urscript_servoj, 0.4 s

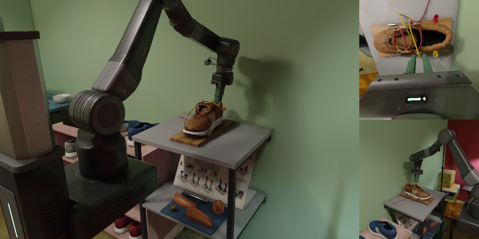R joints 7 46 65 11 70 -100, 639 -93 952, 0 18 -98, 100 -1 -1, 17. Torso joints 451. Base. Camera -422 -623 1253, 78 54 -32, 57 -82 -3
servoj([0.1184, 0.8112, 1.1367, 0.1916, 1.2230, -1.7441])
rq_move(216)
set_torso([0.451])
set_base([0.000, 0.000, 0.0000])

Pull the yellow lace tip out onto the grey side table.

servoj([0.1249, 0.8143, 1.1343, 0.1984, 1.2255, -1.7520])
set_base([0.000, 0.000, 0.0001])
